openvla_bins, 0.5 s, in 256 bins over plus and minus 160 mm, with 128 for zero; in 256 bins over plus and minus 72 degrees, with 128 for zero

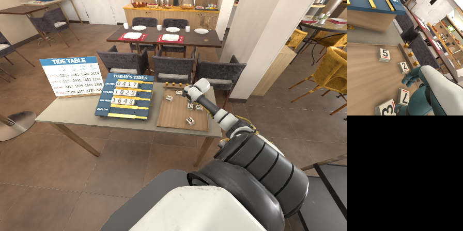R 107 -128 866, 7 53 85, -45 -74 50, 50, tips 15 14 124, 23 79 126, 6 80 126, -10 40 66, -22 40 59. Base. Head -40 50. Camera 674, 2 -62 -78

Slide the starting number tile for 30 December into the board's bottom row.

199 127 149 119 136 151 135 128 128 128 128 128 128 128 128 128 128 128 128 128 128 128 128 128 128 128 128
